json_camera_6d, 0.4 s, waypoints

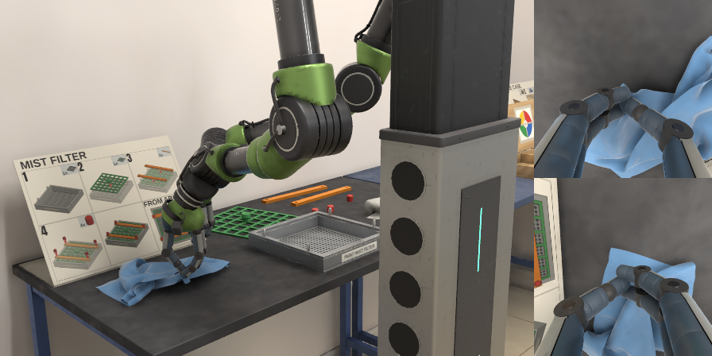R -169 142 1555, 2 97 24, 84 11 -53, 0, tips 0 -1 142, 12 1 145, -12 2 144. L -170 191 1359, 3 97 24, -99 -1 13, 0, tips 0 5 145, 12 -1 146, -12 -4 147. Base. Camera 559, -3 -97 -24
{"right": {"position": [-0.169, 0.142, 1.555], "rotation": [0.542, -0.214, 0.813, 0.840, 0.112, -0.531], "gripper": 0.000, "thumb": [0.000, -0.001, 0.142], "index": [0.012, 0.001, 0.145], "middle": [-0.012, 0.002, 0.144]}, "left": {"position": [-0.170, 0.191, 1.359], "rotation": [-0.130, 0.236, -0.963, -0.991, -0.006, 0.132], "gripper": 0.000, "thumb": [0.000, 0.005, 0.145], "index": [0.012, -0.001, 0.146], "middle": [-0.012, -0.004, 0.147]}, "base": [0.000, 0.000, 0.000]}

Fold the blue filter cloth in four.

{"right": {"position": [-0.169, 0.140, 1.554], "rotation": [0.542, -0.214, 0.813, 0.840, 0.109, -0.531], "gripper": 0.000, "thumb": [0.000, 0.011, 0.136], "index": [0.012, -0.010, 0.140], "middle": [-0.012, -0.009, 0.139]}, "left": {"position": [-0.171, 0.189, 1.360], "rotation": [-0.129, 0.235, -0.963, -0.991, -0.005, 0.132], "gripper": 0.000, "thumb": [0.000, -0.019, 0.130], "index": [0.012, 0.016, 0.136], "middle": [-0.012, 0.015, 0.136]}, "base": [0.000, 0.000, 0.000]}
